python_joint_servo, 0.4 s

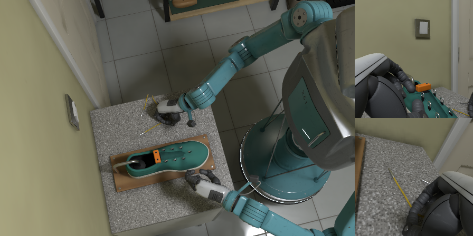R joints 34 16 -31 102 -3 -87 78, 571 -174 -4, 23 26 -94, 75 -66 0, 0, tips 18 40 106, 20 50 107, 6 45 63. L joints 40 37 -38 109 61 -32 33, 539 52 146, 13 -79 -60, -87 19 -45, 7, tips 18 -31 107, 18 -62 108, 6 -43 74. Torso joints 302. Base. Camera 656 273 1400, -9 -30 -95, -94 33 -2
right.servo_j([0.586, 0.282, -0.533, 1.778, -0.051, -1.524, 1.354])
right.gripper.move(0.000)
right.move_thumb(0.018, 0.040, 0.106)
right.move_index(0.020, 0.050, 0.107)
right.move_middle(0.006, 0.045, 0.063)
left.servo_j([0.702, 0.644, -0.664, 1.903, 1.058, -0.550, 0.581])
left.gripper.move(0.007)
left.move_thumb(0.018, -0.031, 0.107)
left.move_index(0.018, -0.062, 0.108)
left.move_middle(0.006, -0.043, 0.074)
torso.move(0.302)
base.move(0.000, 0.000, 0.000)

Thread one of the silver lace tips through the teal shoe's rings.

right.servo_j([0.468, 0.425, -0.462, 1.941, 0.030, -1.528, 1.343])
right.move_thumb(0.018, 0.045, 0.103)
right.move_index(0.020, 0.047, 0.105)
left.servo_j([0.702, 0.643, -0.665, 1.902, 1.057, -0.550, 0.582])
left.move_index(0.018, -0.063, 0.108)
